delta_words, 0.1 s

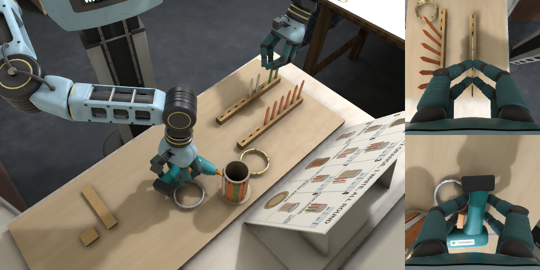R -85 715 377, -12 98 -15, -86 -3 52, 28, tips 19 -14 130, 19 30 131, -19 26 131, -19 -29 130. L 173 654 694, -41 84 -36, -65 0 76, 0, tips 19 7 131, 19 -6 131, -19 -7 131, -19 7 131. Base. Camera 777, -2 82 57, 100 3 0

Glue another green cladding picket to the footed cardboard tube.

R up 1 tipaway 0 close 15t500511495i500484496m500485496r500510498 L up 7t500499499i500503498m500504498r500496498 B500500500
